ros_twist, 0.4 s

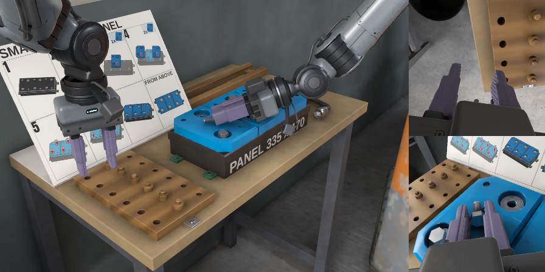R 206 -2 84, 66 67 -34, 71 -70 0, 20. L 205 315 112, 0 0 -100, -34 -94 0, 40. Base. Camera -361 656 511, 60 -64 -48, -74 -68 -1

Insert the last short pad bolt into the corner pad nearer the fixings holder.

right_twist: {linear: {x: 0.000, y: 0.000, z: 0.016}, angular: {x: -0.01, y: 0.02, z: 0.00}}
right_gripper: {position: 0.000}
left_twist: {linear: {x: 0.000, y: 0.000, z: 0.000}, angular: {x: 0.00, y: 0.00, z: 0.00}}
left_gripper: {position: 0.040}
cmd_vel: {linear: {x: 0.000, y: 0.000}, angular: {z: 0.000}}
